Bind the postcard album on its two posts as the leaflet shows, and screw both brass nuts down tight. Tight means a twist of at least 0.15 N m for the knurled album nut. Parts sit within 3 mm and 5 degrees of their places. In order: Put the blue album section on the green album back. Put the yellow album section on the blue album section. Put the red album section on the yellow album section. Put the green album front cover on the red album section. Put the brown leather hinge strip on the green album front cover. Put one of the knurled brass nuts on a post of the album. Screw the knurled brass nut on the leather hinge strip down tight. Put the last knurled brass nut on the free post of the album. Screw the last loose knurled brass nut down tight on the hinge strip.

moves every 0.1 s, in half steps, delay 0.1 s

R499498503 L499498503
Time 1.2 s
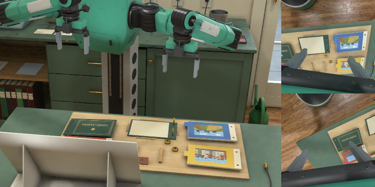C527 R437654654500600500592500462110e363630704 L541665626500600499593500462110e597649689

B501503501
B504512503
B508524505
B512535507
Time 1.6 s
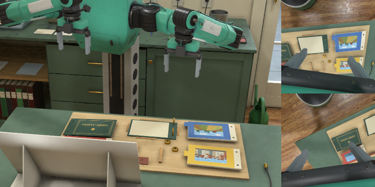C527 R439654652501600500593500462110e366630702 L543664624500600499593500463110e599649688

B515544510
B518552512
B519557512
B520559513
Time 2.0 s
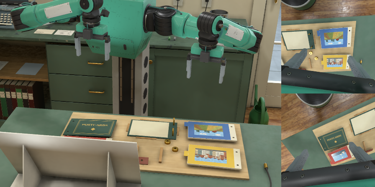C527 R461654636500600501594500465110e383630686 L566665612500600500594500466110e617649679

B520559513
B519557513
B517552512
B515544510
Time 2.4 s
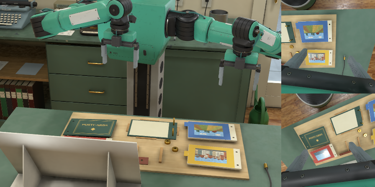C527 R488654619500600501595500469110e408630665 L593665598500600500595500469110e641649667

B512535508
B508524505
B504513502
hold
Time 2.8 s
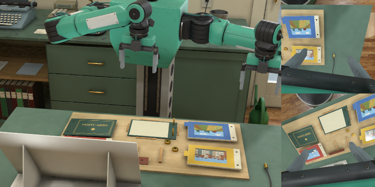C527 R502654610500600501596500471110e423630653 L608665591499600500596500471110e657649660

hold
hold
hold
hold
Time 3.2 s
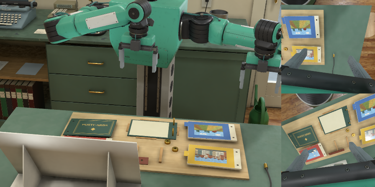C527 R501654610500600501596500471110e424630652 L608664592500600499596500471110e658649660

hold
hold
R495500504 L495498504500502500496
R484506503e485490506 L485508511500508500500
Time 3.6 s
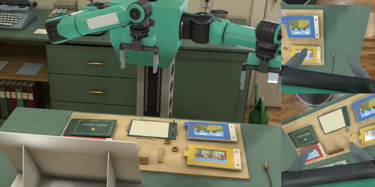C527 R502654610500600501596500471110e424630652 L608665592500600500596500471109e658649660

R470514500e469480514 L470520517500518500493
R448524501e449470524 L449532529500532500500
R428536501e436468532 L433544536500544500490
R413542501e429492533 L421554543500552500500
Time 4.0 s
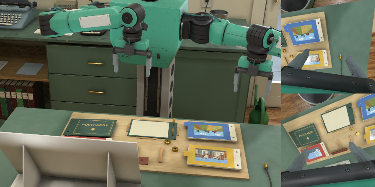C527 R494659610500600500596500471110e417626655 L600671596500600500589500454090e658650660

R407546501 L415558546500554500491
R406550499 L414560548500556500500
R406548499 L413560546500556500490
R406548499 L416560547500556500500
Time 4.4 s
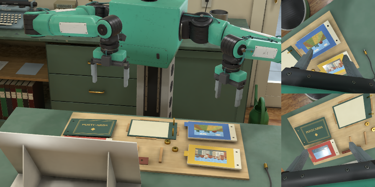C527 R473670609500600501596500471110e401628663 L581684606501600499562499421071e656654657

R406548499 L416560547501556502491
R404550500 L414560548501556502500
R409548500 L415558546500554500492
R415544500 L421556543500552500500e452538455
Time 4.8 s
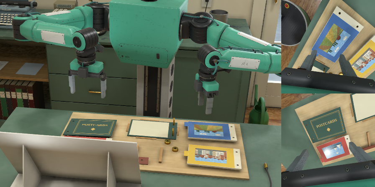C527 R453681608500600501596500471110e387636672 L563698615500600500523499403053e649662649

R426538501498500501500 L430550539501546502497
R446526502 L449534529501534502500
R466516502 L468522521500522500500
R483506501 L483510512500510500500
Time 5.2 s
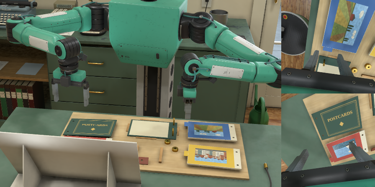C527 R438689608500600500596500471110e379641679 L549708622500600500493500400050e640669641

hold
hold
hold
hold
hold
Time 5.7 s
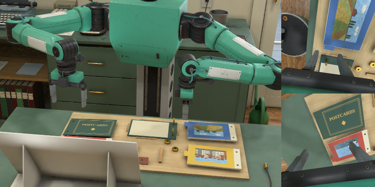C527 R437689608500600500596500471110e378641680 L548709623500600500490500400050e638671640

R500498504 L499496503
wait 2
R501496502
hold
L501500502
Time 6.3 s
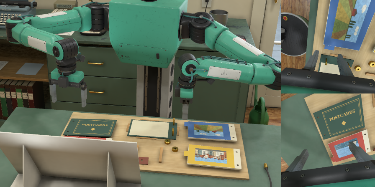C527 R437689608500600500596500471110e378641680 L548709623500600500490500400050e638671640

L501506502
L503514501
L504524498
L504532498
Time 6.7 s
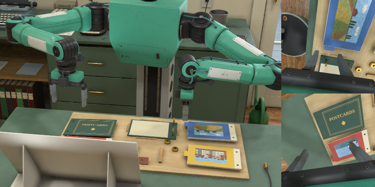C527 R437689608500600500596500471110e378641680 L548711623500600500490500400050e638671640

L503532501
L501526502
L499518503
L499512503
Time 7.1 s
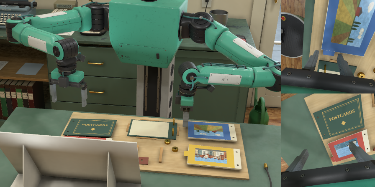C527 R437689608500600500596500471110e378641680 L549718623500600500490500400050e639673642

L499506503
hold
hold
L501498502500502500460
L501498502500502500460
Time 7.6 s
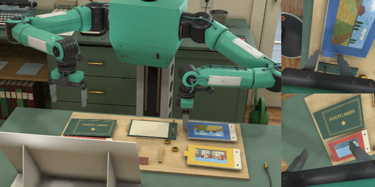C527 R437689608500600500596500471110e378641680 L549719623500600500490500400050e639674642

L499498503500500500460
L499498503500500500469
hold
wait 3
L498484501
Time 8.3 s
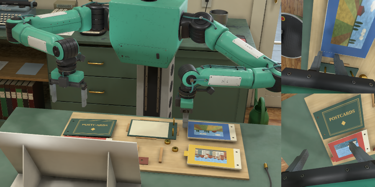C527 R437689608500600500596500471110e378641680 L549719623500600500489500401031e639674642

L496468502
L482452503
L464444507
L437460510
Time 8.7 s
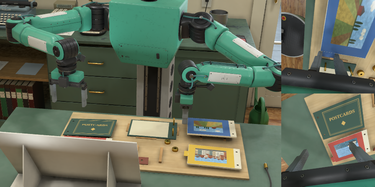C527 R437689608500600500596500471110e378641680 L547713623500600500490500401031e637673640

L413480511e416502436
L405494513e411488436
L405498513497502499500e411476440
L406500515e408486448
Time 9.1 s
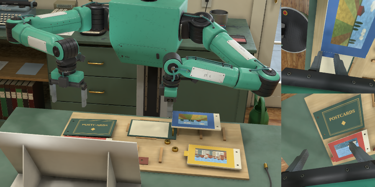C527 R437689608500600500596500471110e378641680 L530708625500600501489501401031e621672627

L408498514e404502459
L406498515e403490462
L408498514e409476465
L415498511e417486475
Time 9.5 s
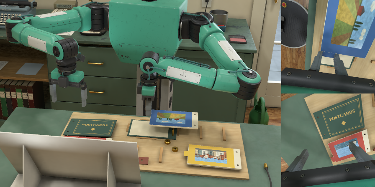C527 R437689608500600500596500471110e378641680 L509709627501600500489500401031e600670617

L428500509
L449498507498502501500
L467498505
L485498505
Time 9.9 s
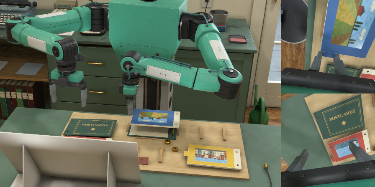C527 R437689608500600500596500471110e378641680 L493709629500600500488500401031e583668613

hold
hold
hold
hold
hold
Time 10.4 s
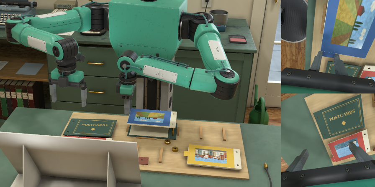C527 R437689608500600500596500471110e378641680 L491709630500600500488499401031e581668613

L503498501
hold
L503498503
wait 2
L502502499
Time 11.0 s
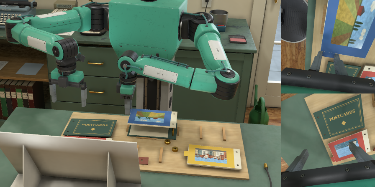C527 R437689608500600500596500471110e378641680 L491709630500600499488499401031e582668613

L502506499500498500500
L503506501
L503504501
L503504501
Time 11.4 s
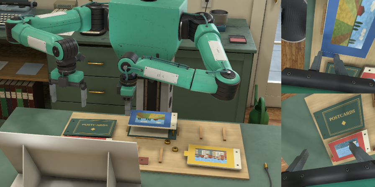C527 R437689608500600500596500471110e378641680 L492710629500600500489500401031e582669614

L501506502
L501508502
L501510502
L503512501
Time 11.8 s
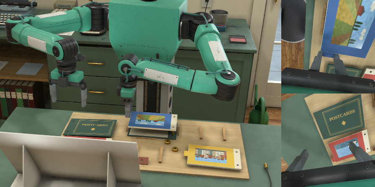C527 R437689608500600500596500471110e378641680 L492712629500600500488500401031e582670614

L503514501
L501514502
L500512500
L500512500500500500500
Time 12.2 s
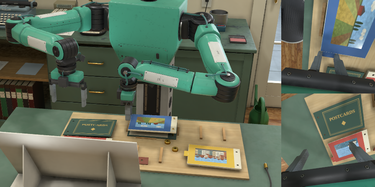C527 R437689608500600500596500471110e378641680 L492716629501600500488500401031e582671614

L500512504
L502510506
L502508506
L503506503
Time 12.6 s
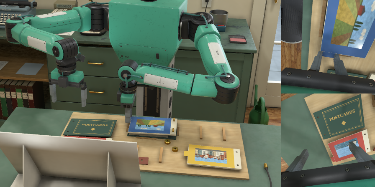C527 R437689608500600500596500471110e378641680 L492718630500600500488500401031e583673615

L502506499
L502506499
L500504500
hold
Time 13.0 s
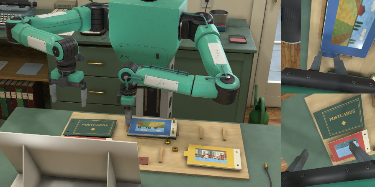C527 R437689608500600500596500471110e378641680 L492720629500600500488500401031e583674615

L501498502
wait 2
L501498502501500502500
L501496502500500504500
hold
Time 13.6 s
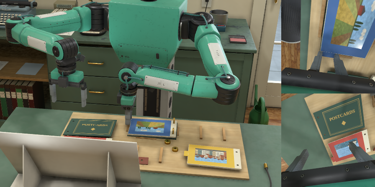C527 R437689608500600500596500471110e378641680 L492720629499600500488500401031e583674615

L501498502501500502515
L501498502501500502513
hold
hold
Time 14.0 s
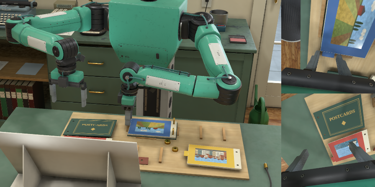C527 R437689608500600500596500471110e378641680 L492720629497600501488500401044e584675615

L501496502
L501484502
L504466498
L512444488
L526436474499500498500
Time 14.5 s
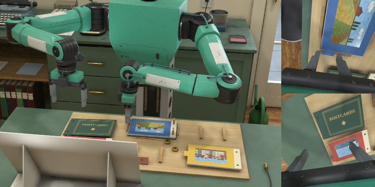C527 R437689608500600500596500471110e378641680 L492717629497600500488500401044e584673615

L547456451
L566480430500502500503
L573496423502502499500
L574500420e568484516
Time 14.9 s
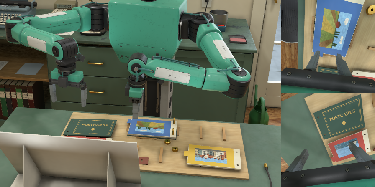C527 R437689608500600500596500471110e378641680 L501707619498600500488500401047e594667615

L572502421499502498500
L572502421
L572502421
L573502423499502498503
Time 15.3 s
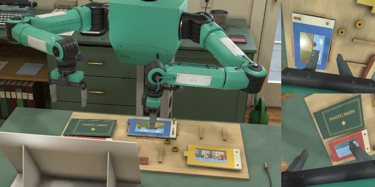C527 R437689608500600500596500471110e378641680 L517708601498600501487500401047e608664619

L573502423
L571502423
L566502430497502499500
L556500439e516488506
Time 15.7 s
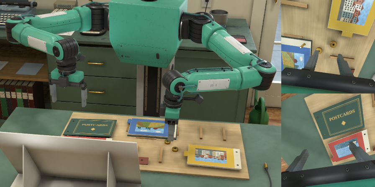C527 R437689608500600500596500471110e378641680 L533709583499600501486501401050e617663623

L539500455
L525498472499500498500
L512498488
hold
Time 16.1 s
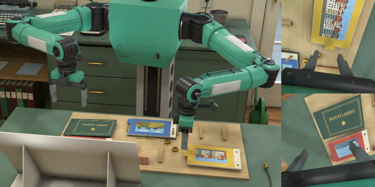C527 R437689608500600500596500471110e378641680 L543709572500600500484500401050e620661624

hold
hold
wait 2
L497498503
hold
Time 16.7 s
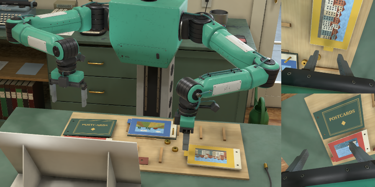C527 R437689608500600500596500471110e378641680 L543709571500600500485500401050e620661624

hold
hold
L499504503
L499514503
L501524502
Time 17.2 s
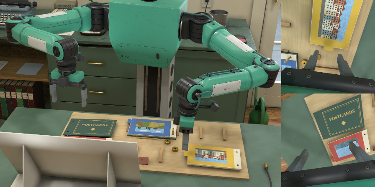C527 R437689608500600500596500471110e378641680 L543710572500600500485500401050e620661624

L501530502
L499530503
L499524503
L501516502
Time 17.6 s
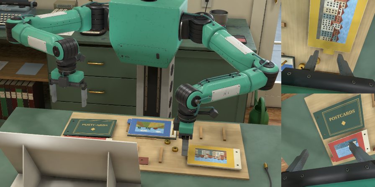C527 R437689608500600500596500471110e378641680 L543716572500600500484500401050e620664625

L501512502
hold
L499500503
L499498503498500501460
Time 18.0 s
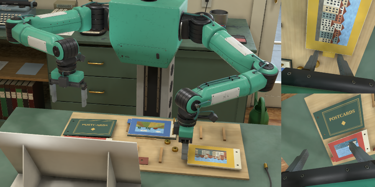C527 R437689608500600500596500471110e378641680 L543719572500600500485500401050e620665625

L501498502500500500460
L501496502500500500460
L499498503500500500490
L501498502500500500490
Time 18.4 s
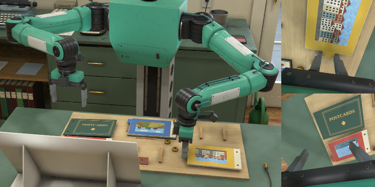C527 R437689608500600500596500471110e378641680 L543719572500600500484500401031e620665625

L501498502500500500490
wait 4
L499482503
L495464504
L483450516
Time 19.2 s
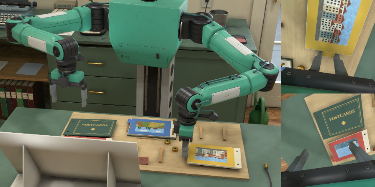C527 R437689608500600500596500471110e378641680 L543717572499600500485500401031e620665625

L468446531
L449460548e476488484
L435482561499498498500e469496483
L427496569e462504482
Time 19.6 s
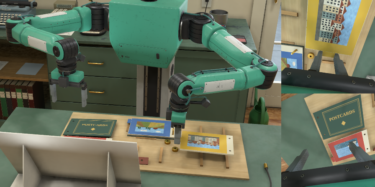C527 R437689608500600500596500471110e378641680 L534708579500600500485500401031e618662623

L427500569
L427500569
L427498569500498500500
L427498569
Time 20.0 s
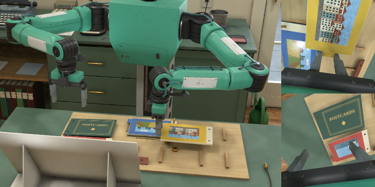C527 R437689608500600500596500471110e378641680 L518709594500600499486499401031e609663619

L427498569
L427498569
L429500568502498499500e432506484
L436500563
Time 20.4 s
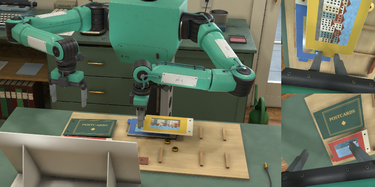C527 R437689608500600500596500471110e378641680 L502709609500600500487500401031e596666615

L443498555
L458498540
L474498526
L488498514
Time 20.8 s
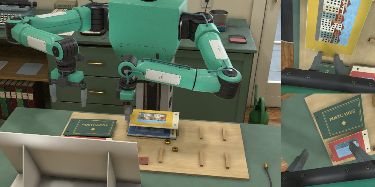C527 R437689608500600500596500471110e378641680 L491709619500600500488500401031e583667613

hold
L501498502
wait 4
L503498501
hold
hold
hold
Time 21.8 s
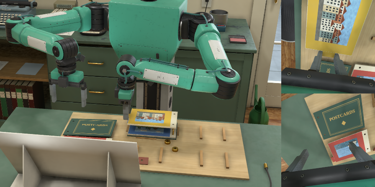C527 R437689608500600500596500471110e378641680 L490709620500600500488500401031e582667613

L503500503498498501500
L503504503
L503506501
L501504502
L501504502
